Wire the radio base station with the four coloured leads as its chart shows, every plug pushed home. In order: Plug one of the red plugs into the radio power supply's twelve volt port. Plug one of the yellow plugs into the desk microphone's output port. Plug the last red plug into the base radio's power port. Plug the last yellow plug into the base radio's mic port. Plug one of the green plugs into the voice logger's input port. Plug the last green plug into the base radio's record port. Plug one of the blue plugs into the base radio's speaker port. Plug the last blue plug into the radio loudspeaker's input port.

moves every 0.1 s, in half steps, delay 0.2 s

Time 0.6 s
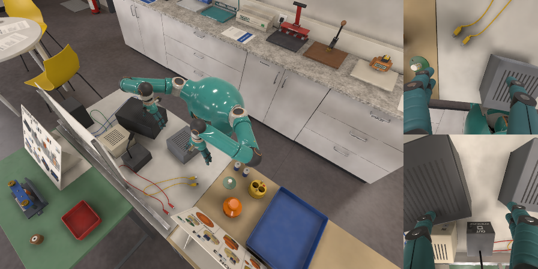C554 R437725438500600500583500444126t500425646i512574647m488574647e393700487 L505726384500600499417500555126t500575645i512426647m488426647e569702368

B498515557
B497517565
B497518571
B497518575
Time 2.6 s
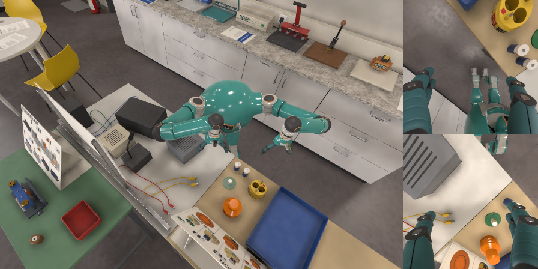C554 R521725391500600500600500509126t500425646i512574647m488574647e455700400 L608726391500600499401500490126t500575645i512426647m488426647e667702420

hold
R484504478500492500500t500503500i500497500m500497500e485494513 L519486508502478504500e522476530
R467510451500484500500t500512500i500489500m500489500e470488525 L540472516505454509500e540452562
R452514432500476500500i500488500m500488500e464486530 L548462523505442514500e545450579
R442516419500472500500t500510499i500489499m500489499e468484531 L548464523503440512500e541470570
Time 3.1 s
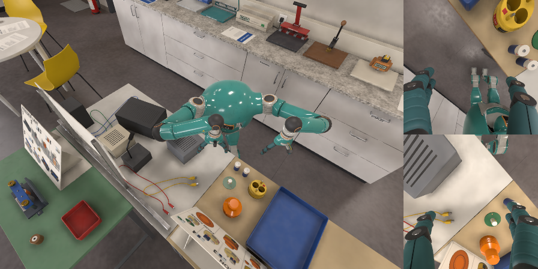C554 R519725387500600500599500513126t500427646i512571647m488571647e452699403 L611724393498600500402498479126t500575645i512426647m488426647e671697427

R435518408498468499500t500507499i500490499m500490499e473482527 L550464521503440512500e538488565
R432520401498466499500t500506500i500489500m500489500e484490518 L551464519502440514500
R431520400497466500500t500506500i500488500m500488500 L551464522499440514500
R431520400497466500500t500506500i500487500m500487500 L550464524497438513500
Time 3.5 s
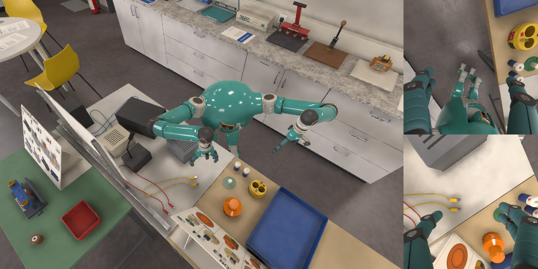C554 R506729370500600501594499534098t500441645i512556646m488556646e447696408 L621716397488599499421490439126t500575645i512426647m488426647e680693441

R432520401499466502500t500508500i500488500m500488500 L550464524496440512500
R433522404499468502500t500508500i500495500m500495500 L550464524496440512500
R439520412497472500500t500509500i500495500m500495500 L554462525494440511500
R448520421497478500500t500509500 L556460526493438509500
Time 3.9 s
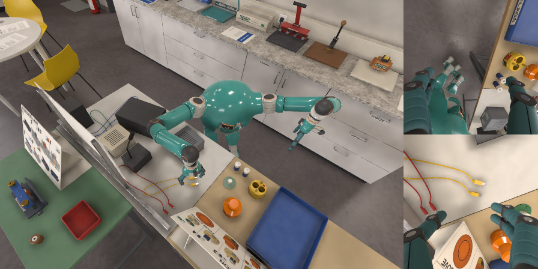C554 R491733349500600501583499556076t500449646i512541647m488541647e450700404 L632708402480597489458481411126t500575645i512426647m488426647e686693455

R456520433499484502500t500498500i500499500m500499500 L559456528490438510500
R463524446499490502500t500505500i500493500m500493500 L559454528490438510500
R477528464497494500500t500503500i500499500m500499500 L551462525489438507500
R489530479t500505500e505508494 L540468521488438506500
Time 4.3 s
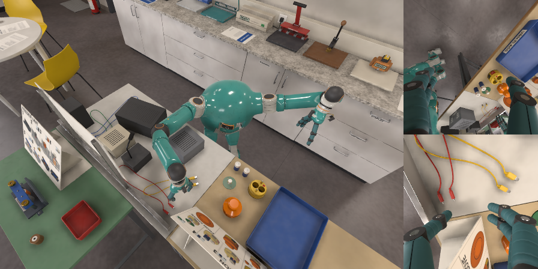C554 R480738333500600501574499567067t500455646i512539647m488539647e456702399 L644699408480594473503473404126t500575645i512426647m488426647e689695468

R496520489t500503500e501502498 L529474518489438504500
L525480514488440503500
L518486509489452501500
L511490506494470501500
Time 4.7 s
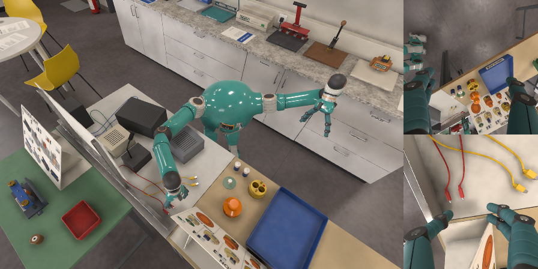C554 R477743329500600500573500569061t500459646i512537647m488537647e457704398 L652693412490591460542468415126t500575645i512426647m488426647e690695472

L503496502497486500500
hold
hold
Ri500501500m500501500
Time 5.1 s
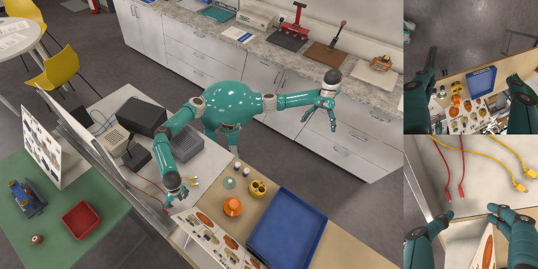C554 R477743329500600500573500569060t500460646i512537646m488537646e457703398 L655691413500589454562464431126t500575645i512426647m488426647e690696473

Rt500496501i500505501m500505501 L500500500
Rt500485503i500515503m500515503
Rt500474502i500527502m500527502
Rt500472499i500528499m500528499
Rt500480497i500518498m500518498
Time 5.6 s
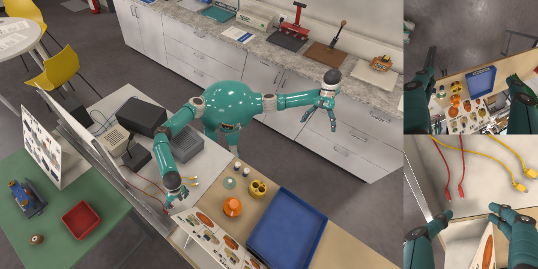C554 R477743329500600500573500569080t500451648i512548649m488548649e457703398 L655691413500589454562464431126t500575645i512426647m488426647e690696473

Ri500511497m500511497
Rt500495499
hold
Ri500502500m500502500
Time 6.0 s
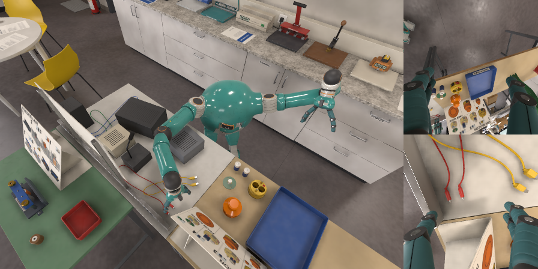C554 R477743329500600500573500569126t500427646i512571647m488572647e457703398 L655691413500589454562464431126t500575645i512426647m488426647e690696473

Rt500503500i500497500m500497500
Rt500511499i500488500m500488500
Rt500511500i500488500m500488500
Rt500510500i500489500m500489500
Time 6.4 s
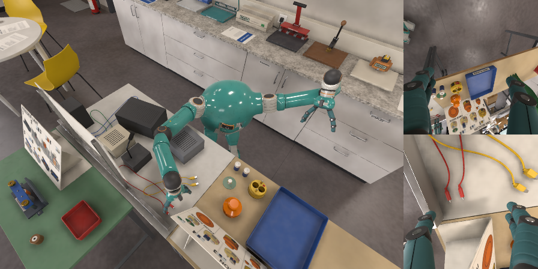C554 R477743329500600500573500569122t500430646i512568647m488568647e457703398 L655691413500589454562464431126t500575645i512426647m488426647e690696473

Rt500508500i500489500m500489500
Ri500489500m500489500
Rt500506500i500489500m500489500
Rt500506499i500489497m500489497
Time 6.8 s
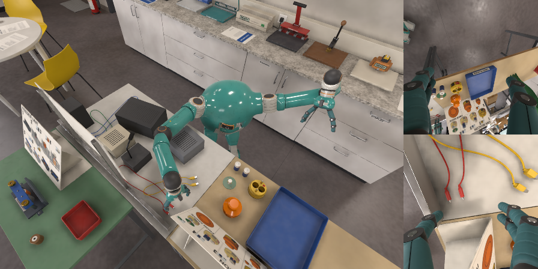C554 R477743329500600500573500569095t500441646i512554647m488554647e457703398 L655691413500589454562464431126t500575645i512426647m488426647e690696473

Rt500508499i500488493m500488493
Rt500508500i500494497m500494497
Rt500509498i500497496m500497496
Rt500509495
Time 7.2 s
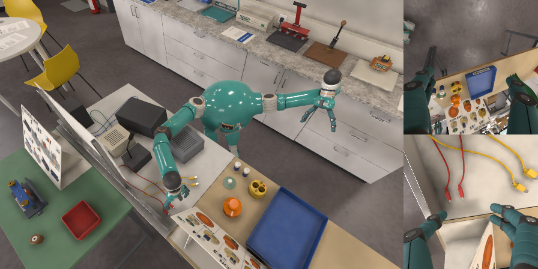C554 R477743329500600500573500569073t500450645i512540642m488540642e457703398 L655691413500589454562464431126t500575645i512426647m488426647e690696473

Rt500499501i500498499m500498499
Rt500506502i500494499m500494499
Rt500504496i500500499m500500499
Rt500508497i500498500m500498500
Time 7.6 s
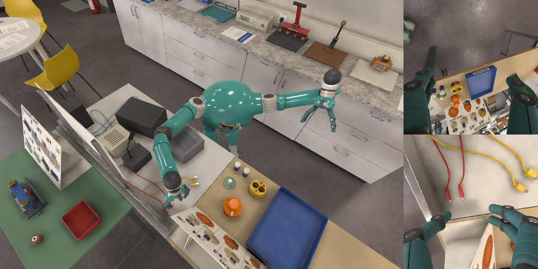C554 R477743329500600500573500569065t500455645i512538640m488538640e457703398 L655691413500589454562464431126t500575645i512426647m488426647e690696473

Rt500509497i500496500m500496500
R499510502t500499497i500502500m500502500
R499520502
R500524500t500495498
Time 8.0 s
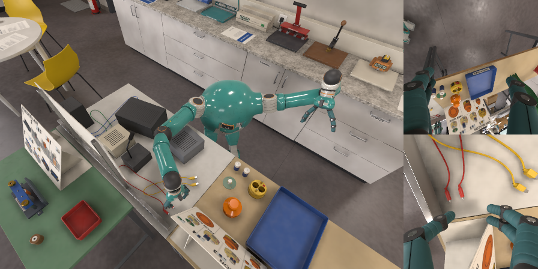C554 R477743329500600500573500569053t500465641i512535640m488535640e457704398 L655691413500589454562464431126t500575645i512426647m488426647e690696473

R500522500502500501500
R499514502
R500506500
hold
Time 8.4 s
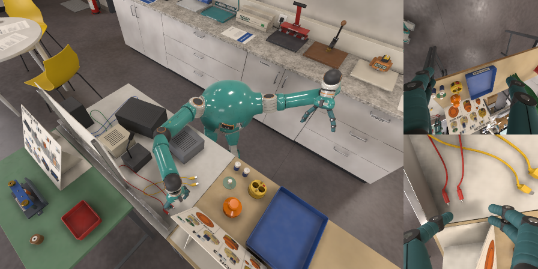C554 R477748329500600500573500569061t500460639i512538640m488538640e456706399 L655691413500589454562464431126t500575645i512426647m488426647e690696473

hold
hold
R491514508498492499500
R482528514498484499500
R475536516500480500500
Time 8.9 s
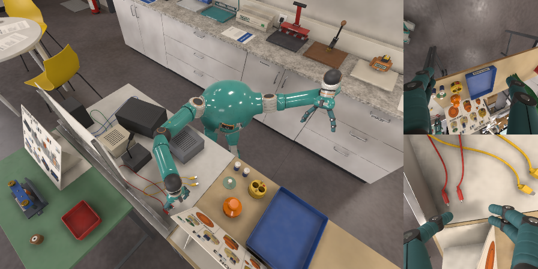C554 R477749330500600500571500570061t500460639i512539640m488539640e454706399 L655691413500589454562464431126t500575645i512426647m488426647e690696473

R478536516500480500500 L500500500
R482540514500486500500
R489540511500490500500
R500532513
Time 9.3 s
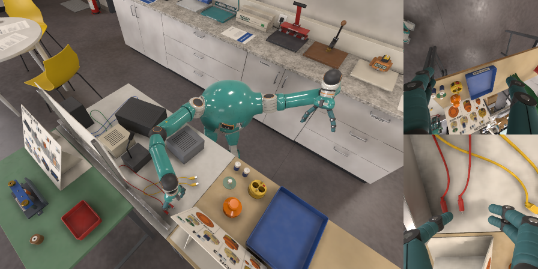C554 R472757333500600500561500579061t500460639i512539640m488539640e448710403 L655691413500589454562464431126t500575645i512426647m488426647e690696473

R511524519
R519514528
R522502530
R512492514
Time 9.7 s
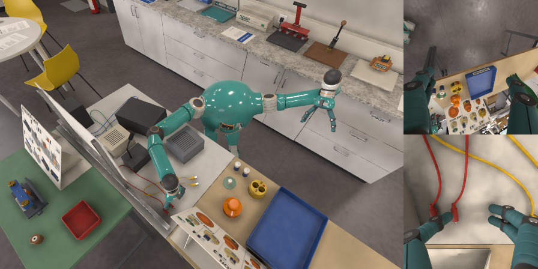C554 R473762336500600500559500580062t500460639i512539640m488539640e445712405 L655691413500589454562464431126t500575645i512426647m488426647e690696473

R498484493
R489480481
R488482480
R493490487
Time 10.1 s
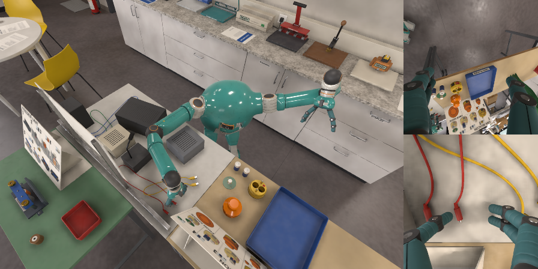C554 R474760337500600500560500580062t500460639i512539640m488539640e445711405 L655691413500589454562464431126t500575645i512426647m488426647e690696473

hold
R498500499
hold
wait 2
Rt500505496i500492491m500492491
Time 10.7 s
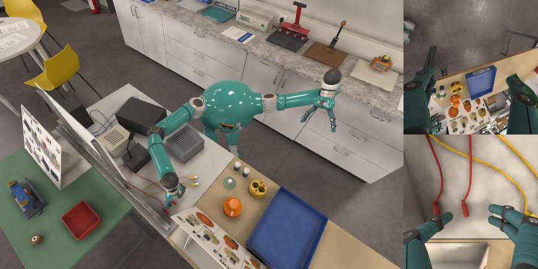C554 R473758335500600500559500580062t500460639i512539640m488539640e446711404 L655691413500589454562464431126t500575645i512426647m488426647e690696473

Rt500512491i500488491m500488491
Ri500489493m500489493
Rt500507495i500491498m500491498
Ri500494499m500494499
Rt500502500i500494500m500494500
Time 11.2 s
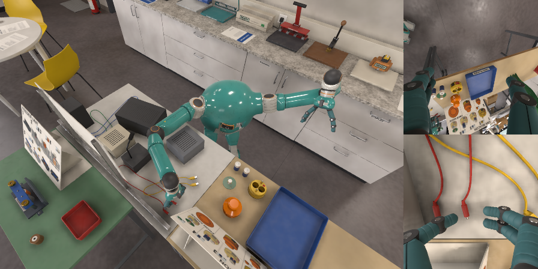C554 R473758335500600500559500580037t500472630i512526631m488526631e446711404 L655691413500589454562464431126t500575645i512426647m488426647e690696473

Rt500503500i500495500m500495500
Rt500505500i500496500m500496500
Rt500503499i500500499m500500499
Rt500506498i500497498m500497498
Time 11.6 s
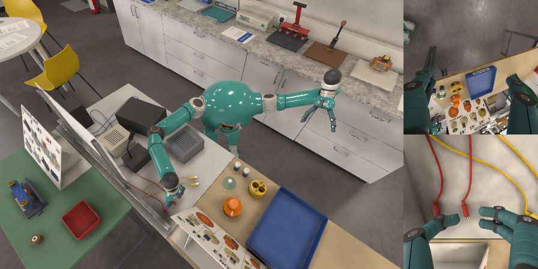C554 R473758335500600500559500580027t500475630i512519631m488519631e446711404 L655691413500589454562464431126t500575645i512426647m488426647e690696473

Rt500504500i500499500m500499500
Rt500502500i500497500m500497500
Rt500501501i500500501m500500501
Rt500502500i500498500m500498500
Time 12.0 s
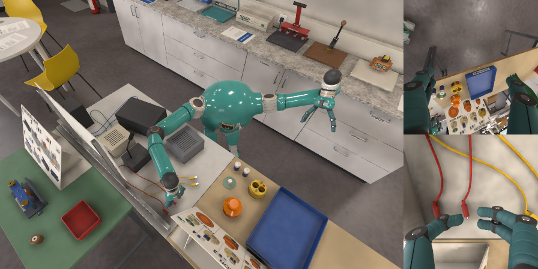C554 R473758335500600500559500580020t500480629i512517630m488517630e446711404 L655691413500589454562464431126t500575645i512426647m488426647e690696473

Rt500501500i500501500m500501500e499492504
Ri500501500m500501500
R497506498500490500500
R489520491500474500500
R485530490500468500500
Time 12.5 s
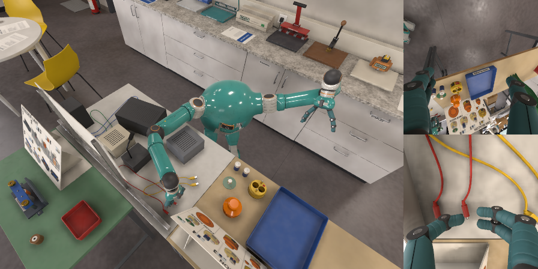C554 R473759335500600500557500582020t500481629i512518630m488518630e446710405 L655691413500589454562464431126t500575645i512426647m488426647e690696473

R486534492500474500500
R492530494500484500500
R497524498
R500516500
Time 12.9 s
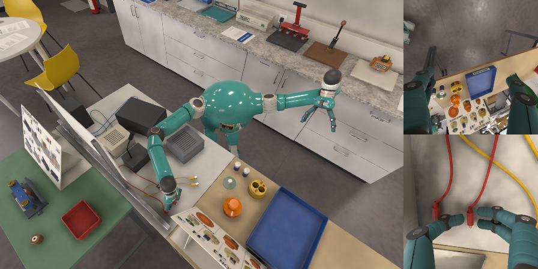C554 R470765334500600500541500591020t500481629i512518630m488518630e446713404 L655691413500589454562464431126t500575645i512426647m488426647e690696473

hold
R500508500t500500501
Ri500501501
Rm500501501
Rt500504501i500496501m500496501
hold
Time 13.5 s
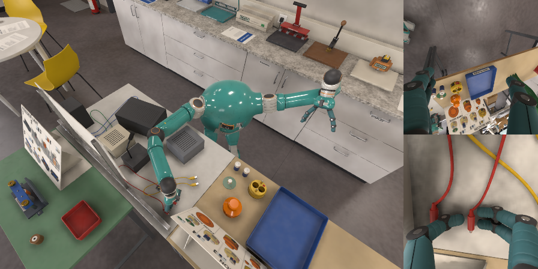C554 R470766334500600500540500591020t500481629i512518630m488518630e446713404 L655691413500589454562464431126t500575645i512426647m488426647e690696473

R500506500t500504501i500496501m500496501
Rt500503501i500496501m500495501
Rt500503500i500496500m500495500
Rt500503500i500495500m500495500
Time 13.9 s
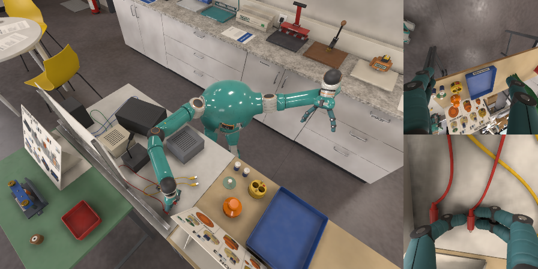C554 R470766334500600500540500592011t500486629i512514630m488513630e446713404 L655691413500589454562464431126t500575645i512426647m488426647e690696473

Rt500498500i500495500m500501500
Ri500495500m500501500
Ri500495500
Ri500495500
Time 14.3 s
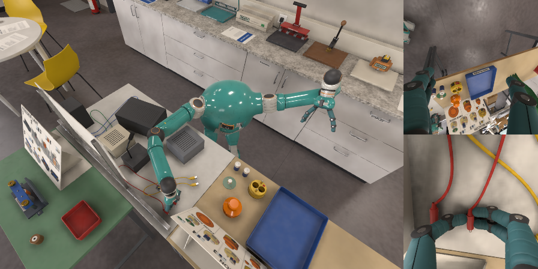C554 R470766334500600500540500591009t500485629i512509630m488512630e446713404 L655691413500589454562464431126t500575645i512426647m488426647e690696473

Rt500501500i500500501
Rt500504499i500499499m500498499
R498506499t500506497i500497498m500496498
Rt500507497i500496498m500495498
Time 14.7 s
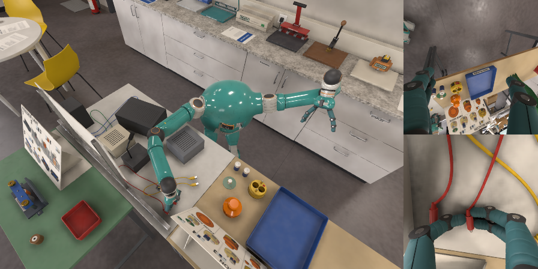C554 R470766334500600500540500591008t500485629i512508630m488512630e446713404 L655691413500589454562464431126t500575645i512426647m488426647e690696473

hold
hold
Rm500495498
hold
hold
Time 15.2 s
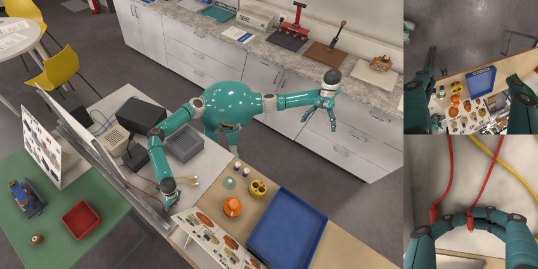C554 R470767334500600500540500592006t500486629i512508630m488511630e446713404 L655691413500589454562464431126t500575645i512426647m488426647e690696473

R500488500
R500470503
R507448511500502500500
R512432520500504500500
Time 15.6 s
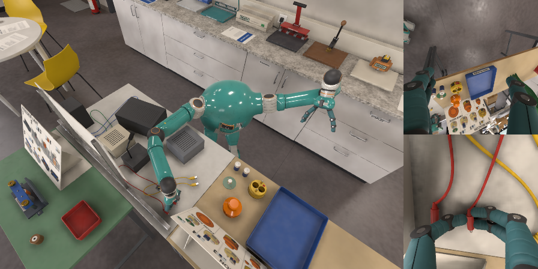C554 R470764334500600500540500591006t500486629i512508630m488511630e446712404 L655691413500589454562464431126t500575645i512426647m488426647e690696473

R521416529500510500500
R526406538500516500500
R531402545500520500500e499460512
R536402548500524500500e503458510
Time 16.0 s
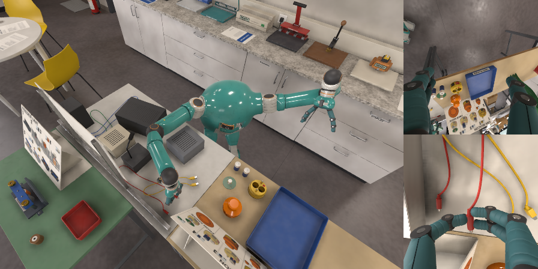C554 R474747339500600499547500588006t500486629i512508630m488511630e445706406 L655691413500589454562464431126t500575645i512426647m488426647e690696473

R539402551503534500500e509448512
R541404552503542500500e512434517
R541406552501548498500e514428521
R539412551501550498500e516438518
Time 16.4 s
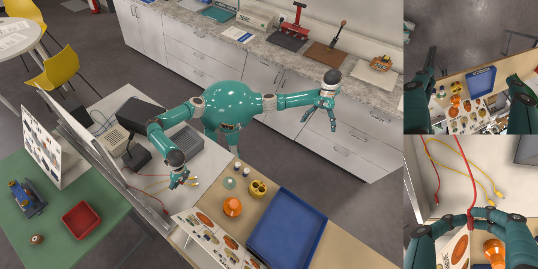C554 R482726350500600500567500575006t500486629i512508630m488511630e446695409 L655691413500589454562464431126t500575645i512426647m488426647e690696473

R537420547503548500500e519452512
R535430543502544501500e520452513
R532440537500538500500e518454516
R527448531501532498500t500506498i500495498m500495498e516458518
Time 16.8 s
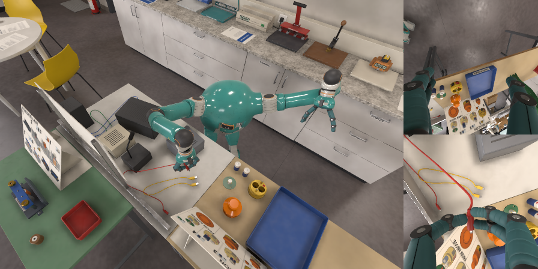C554 R490708360500600500588500547005t500487629i512507630m488511630e450683413 L655691413500589454562464431126t500575645i512426647m488426647e690696473

R520458523501526498500e515462517
R515468520500518500500e513468515
R509482512500510500500
hold
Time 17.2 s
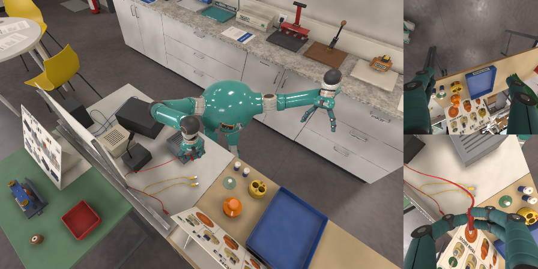C554 R495699366500600500596500529005t500487629i512508631m488511631e453675417 L655691413500589454562464431126t500575645i512426647m488426647e690696473

hold
hold
hold
B495499500
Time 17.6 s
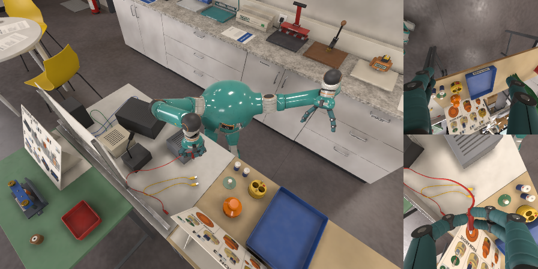C554 R495698366500600500596500527005t500487629i512508631m488511631e453674417 L655691413500589454562464431126t500575645i512426647m488426647e690696473

B484497500
B471494501
B458491501
B448489501
B442488501
